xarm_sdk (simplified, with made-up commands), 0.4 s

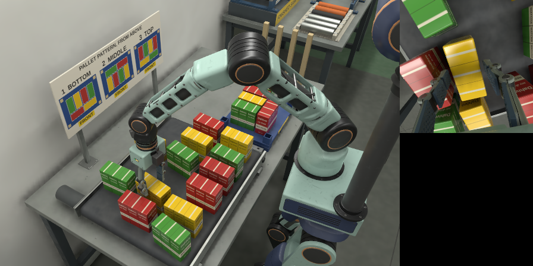R 507 204 112, 0 0 -100, -24 -97 0, 66. Base. Camera 56 843 1065, 29 -66 -69, -91 -41 0
arm.set_servo_cartesian([506.9, 204.0, 112.0, 179.9, 0.0, -14.1])
arm.set_gripper_position(404)
base.move(0.0, 0.0, 0.0)

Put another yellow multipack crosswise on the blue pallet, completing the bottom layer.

arm.set_servo_cartesian([506.5, 204.0, 109.2, 180.0, -0.1, -14.1])
arm.set_gripper_position(231)
base.move(-0.1, -0.1, 0.0)
